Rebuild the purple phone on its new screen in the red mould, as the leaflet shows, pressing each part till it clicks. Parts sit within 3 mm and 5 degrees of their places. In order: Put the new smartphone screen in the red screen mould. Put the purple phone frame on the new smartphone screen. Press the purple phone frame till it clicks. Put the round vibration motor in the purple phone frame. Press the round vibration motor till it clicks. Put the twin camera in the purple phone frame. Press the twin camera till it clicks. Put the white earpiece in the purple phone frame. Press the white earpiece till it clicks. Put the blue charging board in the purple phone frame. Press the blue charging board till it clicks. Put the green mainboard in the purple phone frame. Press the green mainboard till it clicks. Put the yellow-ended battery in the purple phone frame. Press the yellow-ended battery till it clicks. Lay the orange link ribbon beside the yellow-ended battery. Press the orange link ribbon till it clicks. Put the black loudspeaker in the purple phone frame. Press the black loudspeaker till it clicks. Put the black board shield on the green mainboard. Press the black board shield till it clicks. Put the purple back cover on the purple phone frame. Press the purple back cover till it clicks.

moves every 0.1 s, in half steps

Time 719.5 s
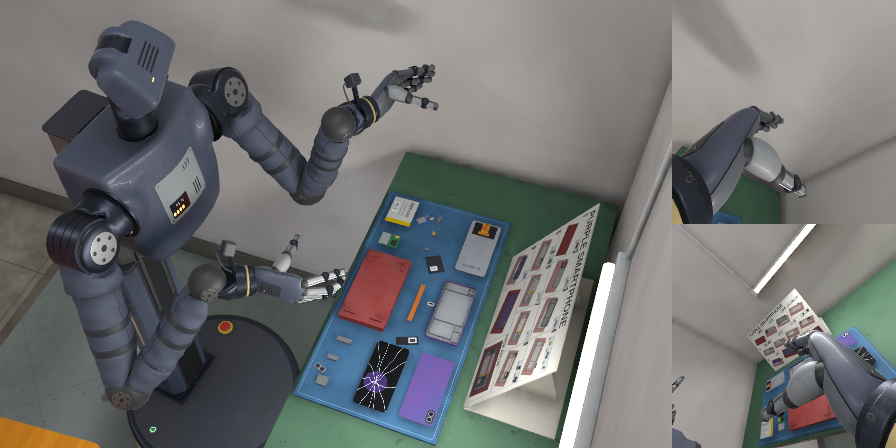C551 R479807482564517575574513434096t515488623i521606624m504606625r487607622l472604602e380856440 L538780572600506499499498400096t515512623i521394624m504394625r487393622l472396602e467852569

hold
R500494500 L500494500
R500480500e502482500 L500480500e502482500
R500464500e500464500 L500464500e500464500
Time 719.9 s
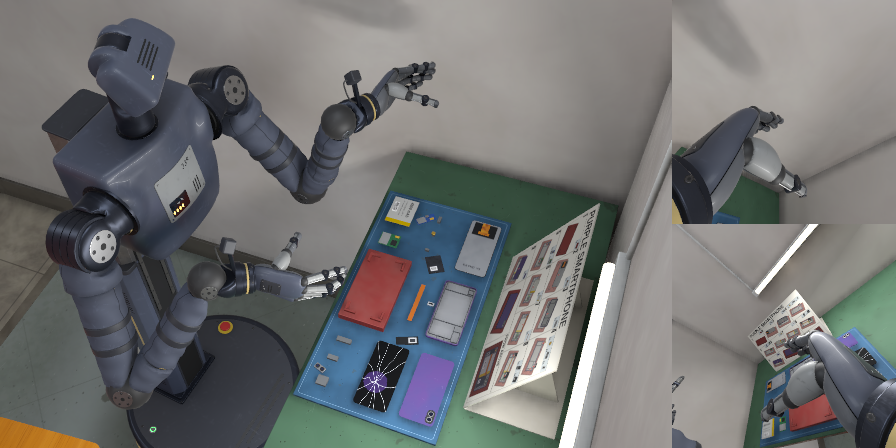C551 R479804482564517575574513434096t515488623i521606624m504606625r487607622l472604602e381854440 L538777572600506499499498400096t515512623i521394624m504394625r487393622l472396602e468850569

R498454500e500456500 L498454500e500456500
R498458500e500458500 L498456500e500458500
R500466500e492462500 L500466500e494464502
R500484500e492476500 L500484500e492480502
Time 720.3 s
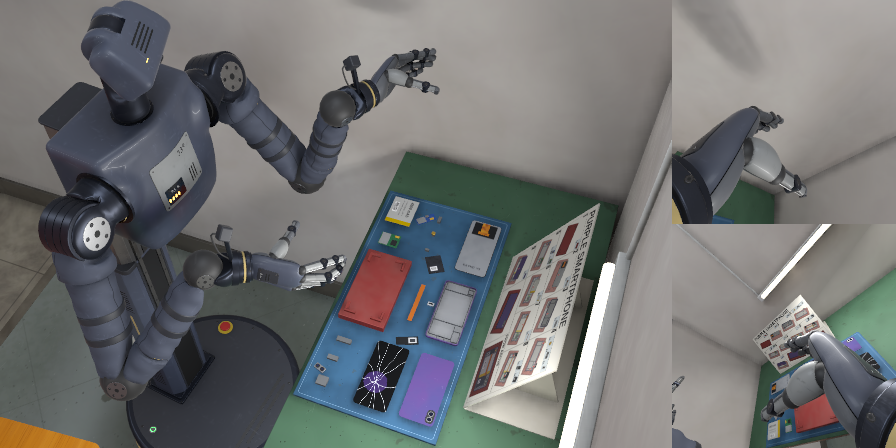C551 R479795482564517575574513434096t515488623i521606624m504606625r487607622l472604602e380845440 L538769572600506499499498400096t515512623i521394624m504394625r487393622l472396602e468841569

R500496500
L500500500
hold
hold
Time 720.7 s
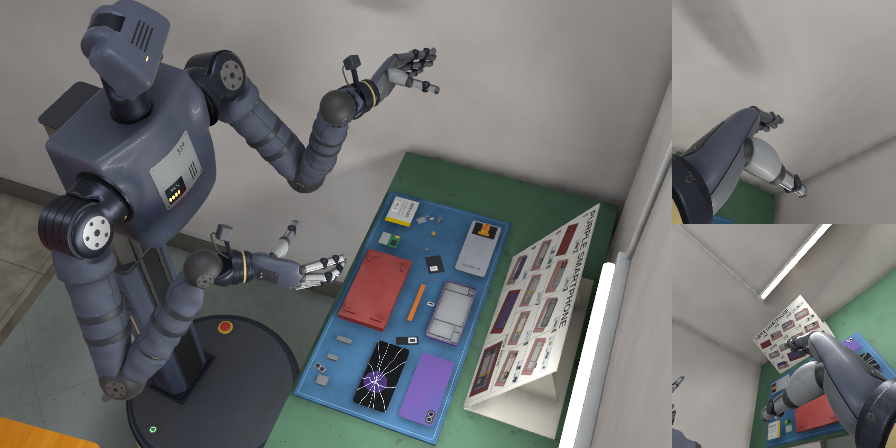C551 R479795482564517575574513434096t515488623i521606624m504606625r487607622l472604602e380844439 L538769572600506499499498400096t515512623i521394624m504394625r487393622l472396602e467840569

hold
B502500508
B506500524
R502500502 L502500502 B510500543
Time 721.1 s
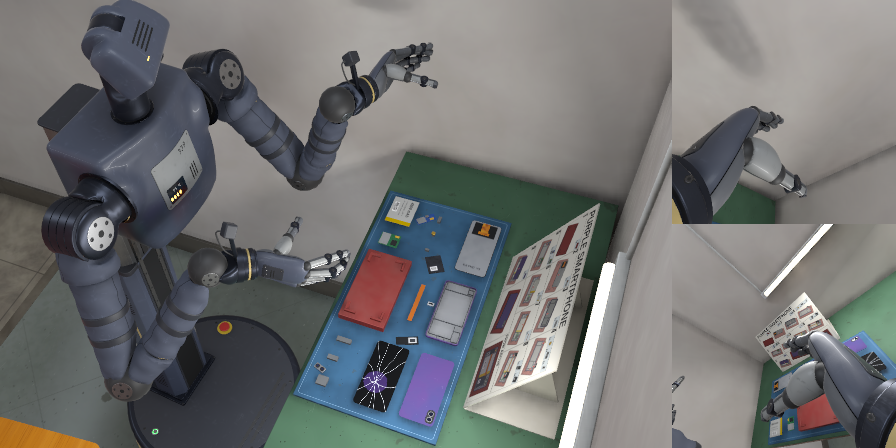C551 R481795485560517578577513438096t515488623i521606624m504606625r487607622l472604602e383844439 L537768578600506503504498400096t515512623i521394624m504394625r487393622l472396602e467840571

R506502504 L504502504 B512501555
L504502506 B513501558
B512501552
B509500539
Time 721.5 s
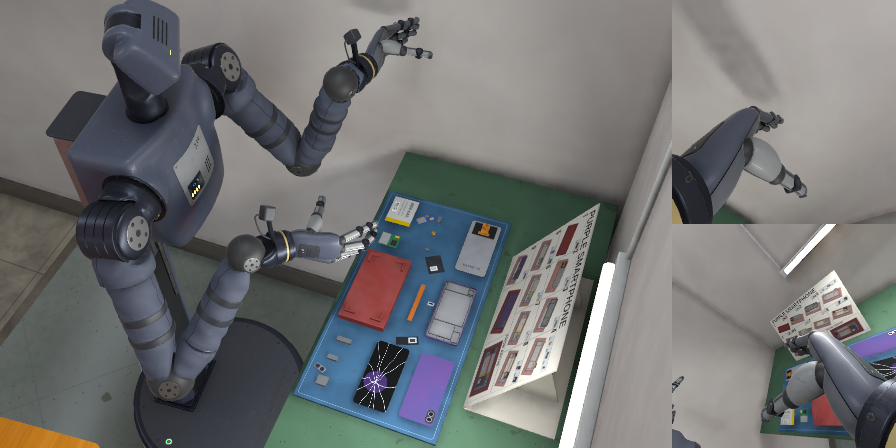C551 R494796501547517587586513451096t515488623i521606624m504606625r487607622l472604602e404845439 L533769602598506519520498402096t515512623i521394624m504394625r487393622l472396602e464840582

L497498495 B504500520
hold
R497498495 L497498495
hold
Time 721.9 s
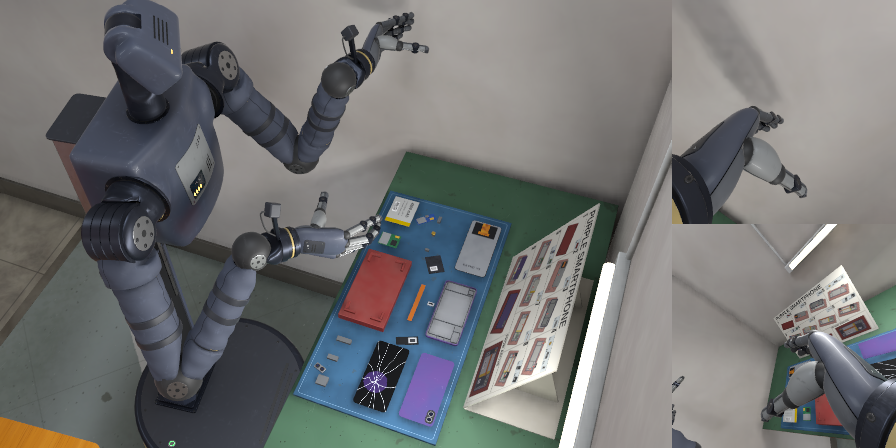C551 R494795502545517588587513453096t515488623i521606624m504606625r487607622l472604602e408844439 L532769604598506521522498402096t515512623i521394624m504394625r487393622l472396602e463840584

R500500500
hold
hold
hold
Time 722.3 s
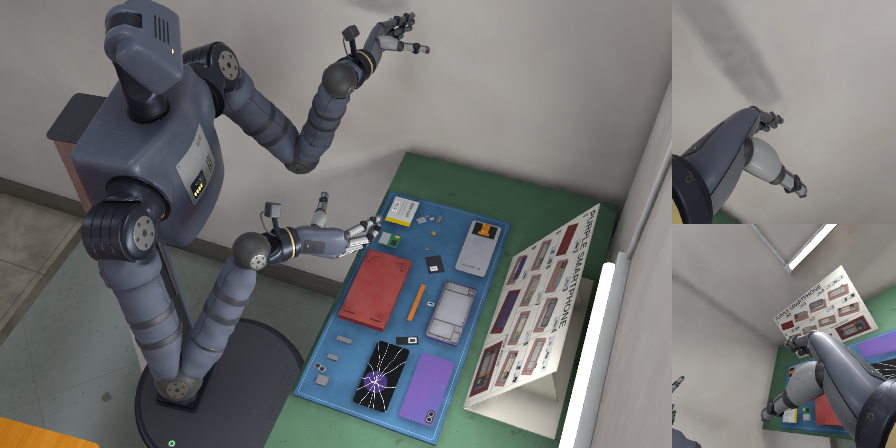C551 R494795502545517588587513452096t515488623i521606624m504606625r487607622l472604602e408844439 L532769604598506521522498402096t515512623i521394624m504394625r487393622l472396602e463840584

hold
E488499
E465498
E440497
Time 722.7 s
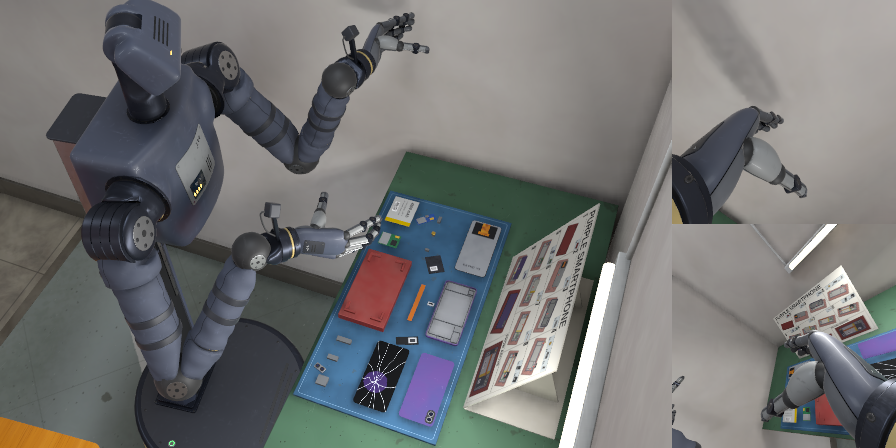C551 R494795502545517588587513453096t515488623i521606624m504606625r487607622l472604602e408844439 L532769604598506521522498402096t515512623i521394624m504394625r487393622l472396602e463840584

E429496
E440497
hold
hold
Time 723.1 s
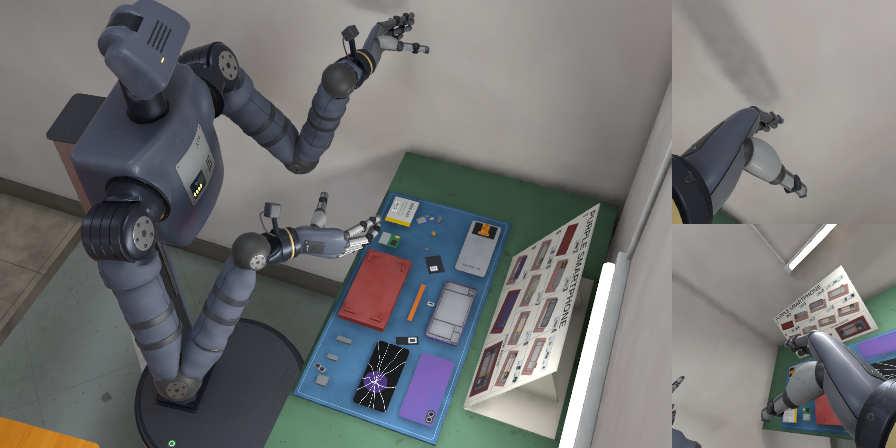C551 R494795502545517588587513453096t515488623i521606624m504606625r487607622l472604602e408844439 L532769604598506521522498402096t515512623i521394624m504394625r487393622l472396602e463840584

hold
hold
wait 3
R502502500
R507506495494502499500
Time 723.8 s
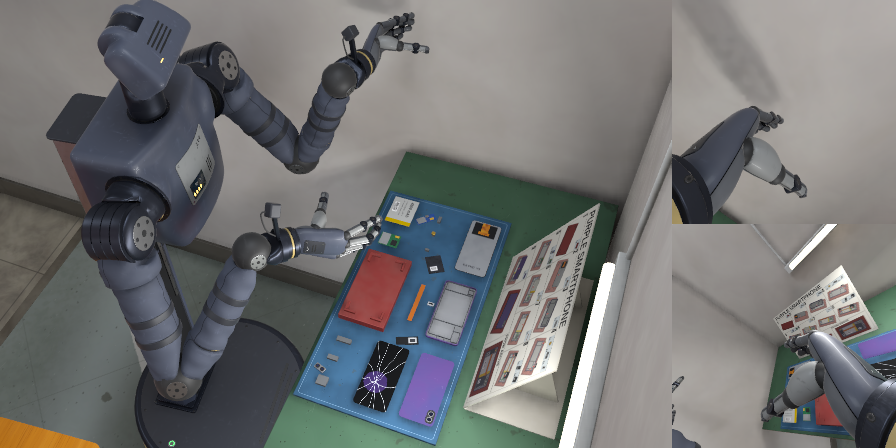C551 R495796502545517587587513452096t515488623i521606624m504606625r487607622l472604602e408844439 L532769604598506521522498402096t515512623i521394624m504394625r487393622l472396602e463840584

R518516485485506496500e497504507
R532528473474508492500e492508513
R543542461464510491500e490508516
R551556450454512491500e491508518
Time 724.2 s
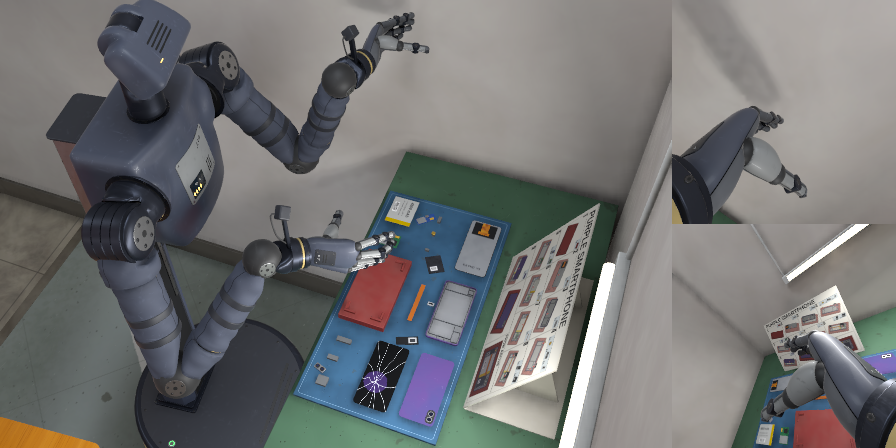C551 R502803495552533579584497446096t515488623i521606624m504606625r487607622l472604602e407845440 L532769604598506521522498402096t515512623i521394624m504394625r487393622l472396602e463840584

R554570441446514492500e489510522
R554582433439514495500e488512524
R549592426431512501500e486510526
R540598421428510505500e486510526
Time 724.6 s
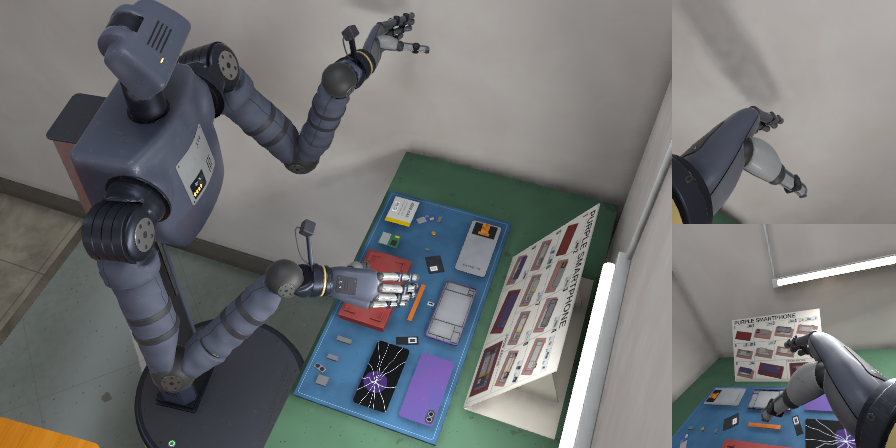C551 R514823479559563551579469447096t515488623i521606624m504606625r487607622l472604602e404847445 L532769604598506521522498402096t515512623i521394624m504394625r487393622l472396602e464840584

R530602420429506509500e486510526
R521600424431504515500e486510526
R511594429436502516500e488508524
R503584439444500517500e487508522
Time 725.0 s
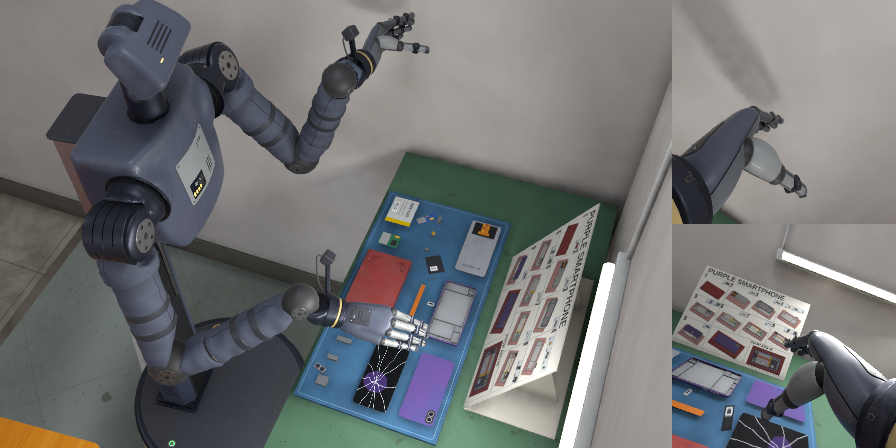C551 R517842463553583517582456462096t515488623i521606624m504606625r487607622l472604602e401849450 L532769604598506521522498402096t515512623i521394624m504394625r487393622l472396602e463840584

R498568450454498515500e491506518
R496550464466498513500e494504513
R497532478479498509500e495502509
R498514488490500504500e497500507
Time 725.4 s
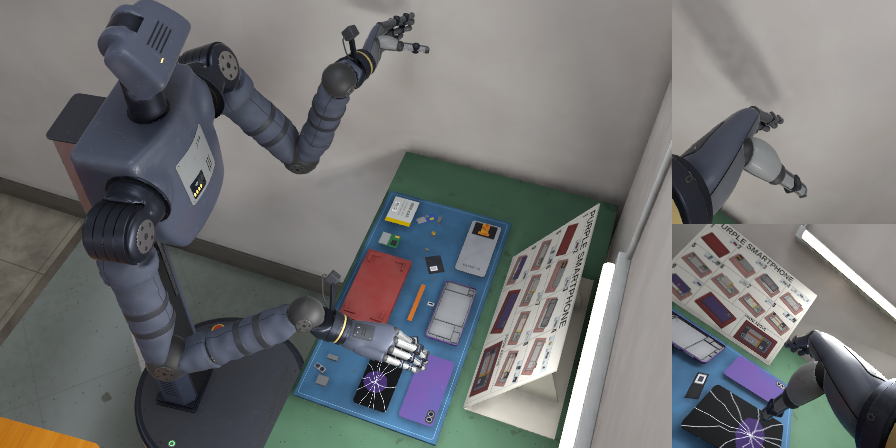C551 R516855454544590495587456476096t515488623i521606624m504606625r487607622l472604602e399850453 L532769604598506521522498402096t515512623i521394624m504394625r487393622l472396602e464840584

R499504496
R500500500500500500500
hold
hold
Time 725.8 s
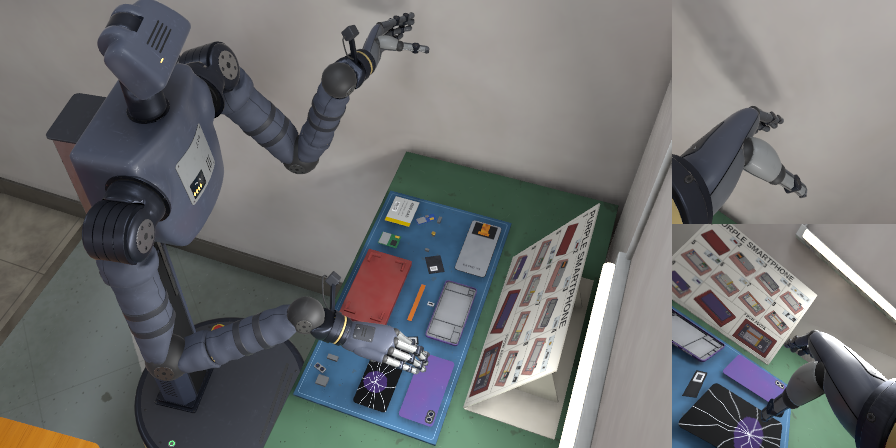C551 R516855453544590494587456476096t515488623i521606624m504606625r487607622l472604602e399850453 L532769604598506521522498402096t515512623i521394624m504394625r487393622l472396602e463840584

L502502498500500502500
L509506495505504505500
L522512484512510512500e496502501
L536522474520516523500e496504499
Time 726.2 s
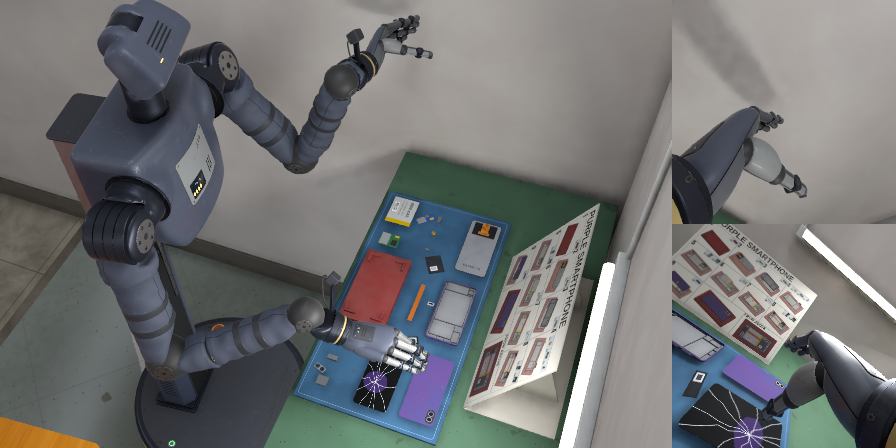C551 R516855453544590494587456476096t515488623i521606624m504606625r487607622l472604602e399850453 L535771601598511517517505402096t515512623i521394624m504394625r487393622l472396602e463841584

L551534462527524530500e494504499
L561548450534530537500e488506502
L566562441541536542500e486506502
L569574433546542546500e486508504
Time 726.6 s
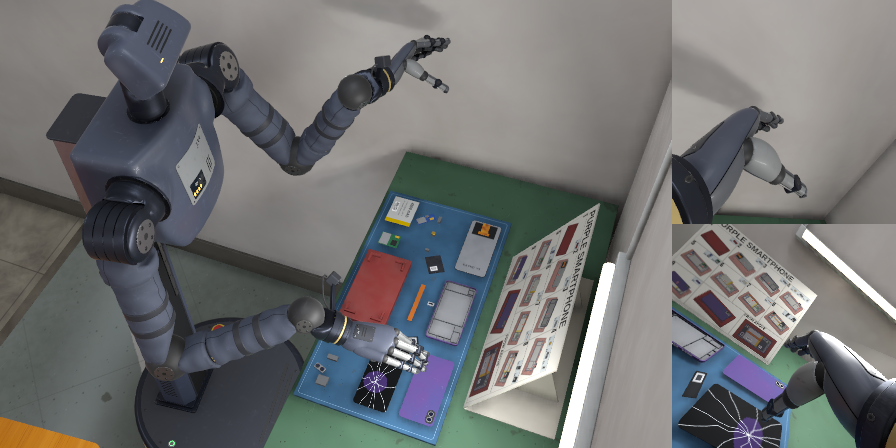C551 R517855453544590494587456476096t515488623i521606624m504606625r487607622l472604602e399850453 L548783589593537501488532406096t515512623i521394624m504394625r487393622l472396602e461842584

L565586425549546545500e484508504
L561598422551552545500e483508505
L552608419553556542500e480510503
L542616419552558538500e480510503
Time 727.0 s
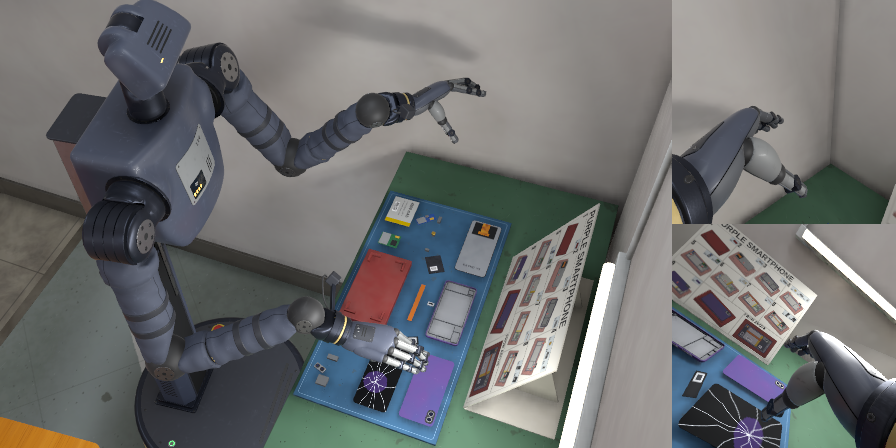C551 R517855453544590494587456476096t515488623i521606624m504606625r487607622l472604602e399850453 L560806572573567489443552437096t515512623i521394624m504394625r487393622l472396602e458844585

L532618420550558533500e479510505
L521616424547558527500e479508505
L512614431542558520500e479508505
L505608439537554515500e479510505
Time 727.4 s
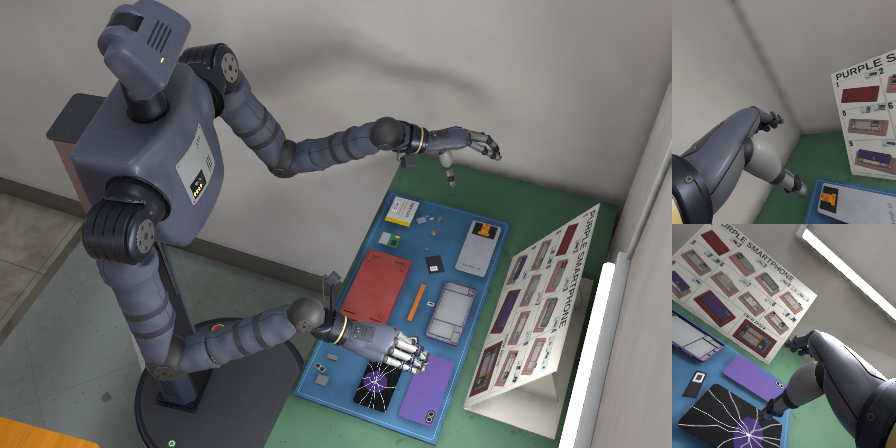C551 R517855453544590494587456476096t515488623i521606624m504606625r487607622l472604602e399850453 L564832556554583487416553486096t515512623i521394624m504394625r487393622l472396602e453845586

L498600448532548509500e481508505
L493588455527544506500e483506505
L490576463521538503500e484506504
L491564471516530502500e488504504
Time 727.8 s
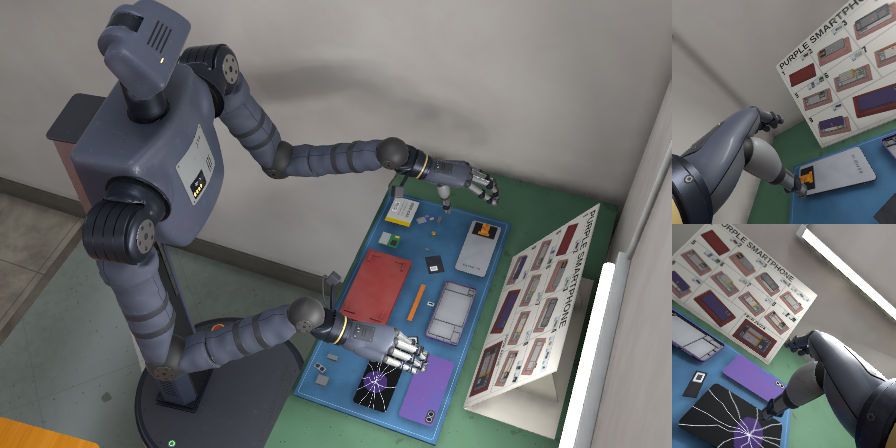C551 R517855453544590494587456476096t515488623i521606624m504606625r487607622l472604602e399850453 L562850547547587488415549521096t515512623i521394624m504394625r487393622l472396602e450847587

L492552477512524500500e490504504
L494538485508518499500e492502503
L495526491506512499500e494502501
L497512496
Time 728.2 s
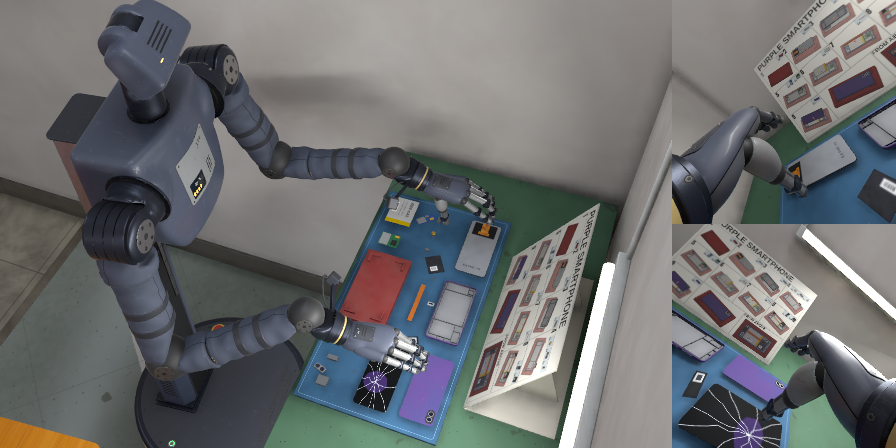C551 R517855453544590494587456476096t515488623i521606624m504606625r487607622l472604602e399850453 L561858544546588488419547534096t515512623i521394624m504394625r487393622l472396602e448847587

L498504498
hold
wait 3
Li501500500r500513502l500503502
Li502500500m501500500r500546492l502524507
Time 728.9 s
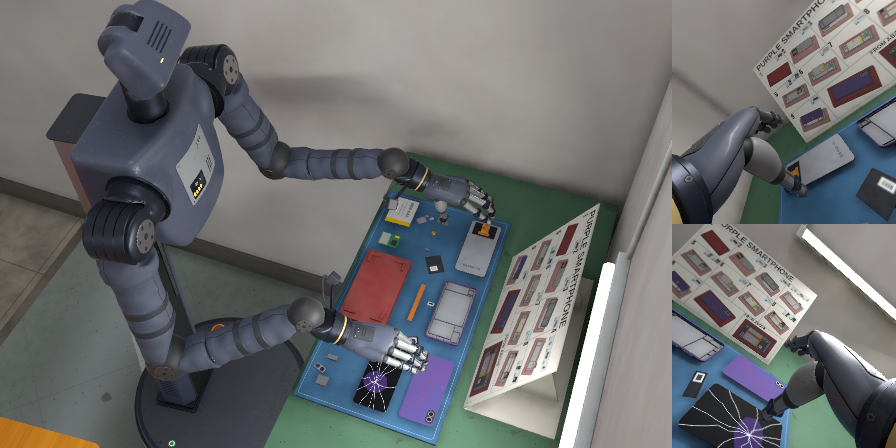C551 R517855453544590494587456476096t515488623i521606624m504606625r487607622l472604602e399850453 L561858544546588488419547534096t515512623i522394624m504394625r487402623l472398604e448848587

Li502500500m502500500r502561468l506556494
Lm502500500r503549450l507561465
Lr502520455l504537454
Lr501504476l501509465
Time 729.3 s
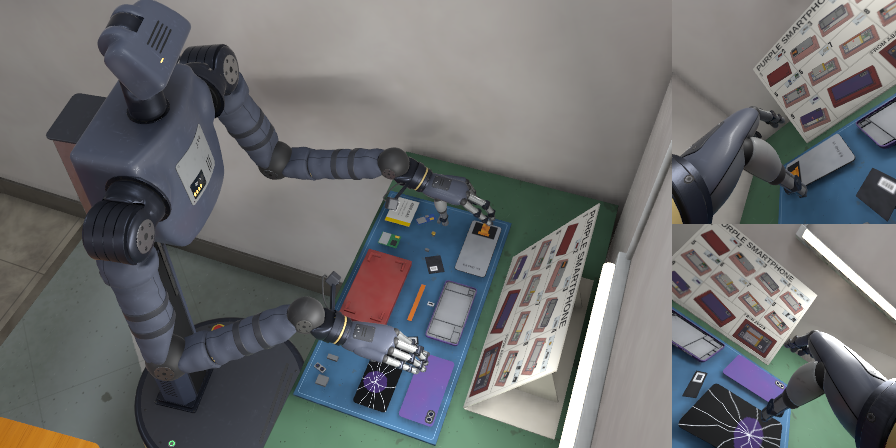C551 R517855453544590494587456476096t515488623i521606624m504606625r487607622l472604602e399850453 L561858544546588488419547534096t515512623i523394624m506394625r490460571l478463568e448848587

Ll500500488
L502500500t500499501i501503501m500502500r500500497l501499495
L512516496500500502500t500490501i500513501m500510500e514494512
L527536494501500504500t500489501i500515501m500512500e531486515
